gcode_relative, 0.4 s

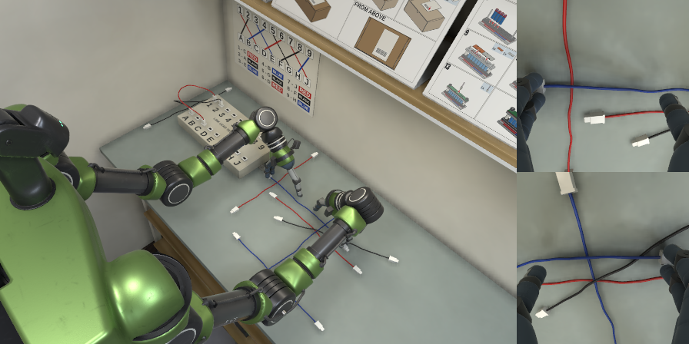R 696 -112 35, 2 14 -99, -12 -98 -14, 122, tips 0 -70 145, 12 69 146, -12 69 147. L 705 103 34, 1 -14 -99, 2 -99 14, 122, tips 0 70 146, 12 -69 146, -12 -69 147. Base. Camera 4 -576 1218, 43 49 -76, 75 -66 0

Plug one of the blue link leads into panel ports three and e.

T1 G91 G1 X-2.0 Y-0.2 Z-11.9
T2 G91 G1 X-1.6 Y-0.4 Z-11.6 A0.0 B0.0 C0.0 S121.6
